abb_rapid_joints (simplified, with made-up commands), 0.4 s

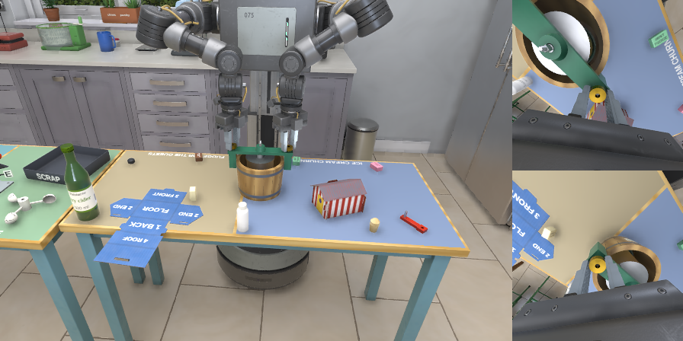R joints 94 10 -111 108 -69 -2 128, 448 -78 180, 0 0 -100, -85 52 0, 28. L joints 103 11 -126 115 -55 -1 -130, 435 114 180, 0 0 -100, -64 77 0, 28. Torso joints 852. Base. Camera 1457 125 702, -85 -10 -52, -12 99 1
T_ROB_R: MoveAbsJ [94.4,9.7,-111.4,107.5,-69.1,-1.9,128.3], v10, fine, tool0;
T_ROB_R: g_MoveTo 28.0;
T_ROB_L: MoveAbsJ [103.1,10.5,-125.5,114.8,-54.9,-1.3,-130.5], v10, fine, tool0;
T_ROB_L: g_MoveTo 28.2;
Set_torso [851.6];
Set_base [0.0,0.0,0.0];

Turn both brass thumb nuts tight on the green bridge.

T_ROB_R: MoveAbsJ [93.3,10.0,-109.8,107.5,-70.8,-2.5,142.0], v20, fine, tool0;
T_ROB_R: g_MoveTo 18.7;
T_ROB_L: MoveAbsJ [103.6,10.3,-126.3,114.9,-54.0,-1.2,-144.2], v10, fine, tool0;
T_ROB_L: g_MoveTo 18.8;
